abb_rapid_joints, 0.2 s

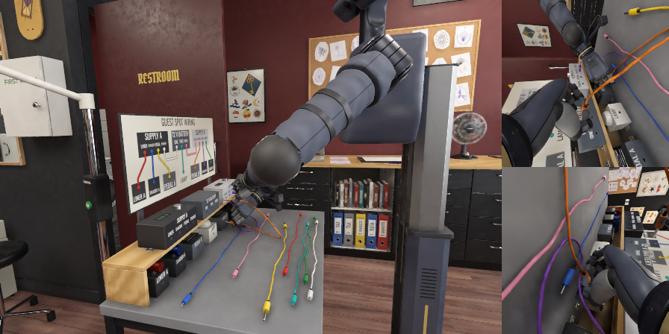R joints 36 39 -81 79 2 -3 -9, 548 -139 17, 72 -2 -70, 2 100 0, 2, tips 17 34 106, 19 59 109, 7 45 63, -10 43 56, -22 42 51. L joints 48 37 -88 109 1 -31 2, 496 3 161, 73 -7 -68, 2 100 -9, 3, tips 17 -34 106, 18 -59 108, 6 -45 62, -10 -43 56, -22 -41 51. Torso joints 852. Base. Camera 194 898 435, 25 -96 -16, -97 -25 -3
T_ROB_R: MoveAbsJ [36.5,39.3,-81.5,78.6,1.8,-2.7,-8.8], vmax, fine, tool0;
T_ROB_R: g_MoveTo 2.5;
T_ROB_R: Set_thumb [17.1,34.4,106.3];
T_ROB_R: Set_index [19.0,58.5,109.0];
T_ROB_R: Set_middle [6.5,45.2,62.5];
T_ROB_R: Set_ring [-10.1,42.6,56.0];
T_ROB_R: Set_little [-21.8,42.1,51.0];
T_ROB_L: MoveAbsJ [47.7,37.3,-88.4,108.9,0.7,-30.5,1.9], vmax, fine, tool0;
T_ROB_L: g_MoveTo 3.0;
T_ROB_L: Set_thumb [16.7,-34.0,105.9];
T_ROB_L: Set_index [18.2,-58.6,108.3];
T_ROB_L: Set_middle [6.1,-45.3,62.2];
T_ROB_L: Set_ring [-9.7,-42.7,55.6];
T_ROB_L: Set_little [-21.7,-41.5,50.7];
Set_torso [852.4];
Set_base [0.0,0.0,0.0];

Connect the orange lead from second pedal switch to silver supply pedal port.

T_ROB_R: MoveAbsJ [41.1,39.5,-87.1,78.8,5.6,-3.3,-6.2], vmax, fine, tool0;
T_ROB_R: g_MoveTo 0.1;
T_ROB_R: Set_thumb [18.7,44.3,101.3];
T_ROB_R: Set_index [20.0,47.5,103.0];
T_ROB_R: Set_middle [6.6,44.4,62.7];
T_ROB_R: Set_ring [-10.5,42.2,56.5];
T_ROB_R: Set_little [-21.3,41.7,51.3];
T_ROB_L: g_MoveTo 0.0;
T_ROB_L: Set_thumb [16.8,-38.0,103.9];
T_ROB_L: Set_index [19.1,-52.5,105.3];
T_ROB_L: Set_middle [6.1,-44.6,62.4];
T_ROB_L: Set_ring [-9.8,-42.9,55.4];
T_ROB_L: Set_little [-21.2,-41.0,51.1];
